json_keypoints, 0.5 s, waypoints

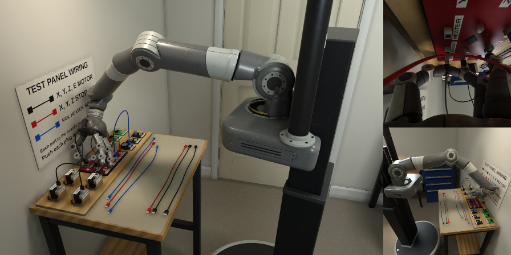R 689 225 47, -21 64 -74, -97 -21 9, 4, tips 0 -16 159, 30 95 176, 0 12 161, -30 94 177. Base. Camera -155 898 694, 43 -78 -45, -88 -48 -1
{"arm": {"points": [714.2, 148.4, 136.3, 701.2, 227.6, 46.3, 677.5, 222.4, 48.5], "thumb": [0.0, -15.7, 159.2], "index": [30.3, 94.5, 176.4], "middle": [0.0, 12.0, 160.8], "ring": [-30.3, 94.4, 176.6]}, "base": [0.0, 0.0, 0.000]}

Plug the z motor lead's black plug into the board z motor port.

{"arm": {"points": [714.3, 150.6, 135.2, 699.4, 229.4, 45.3, 679.9, 225.1, 47.0], "thumb": [0.0, -8.6, 154.4], "index": [30.3, 94.6, 176.4], "middle": [0.0, 1.0, 154.6], "ring": [-30.3, 93.9, 176.4]}, "base": [0.7, 0.0, 0.000]}
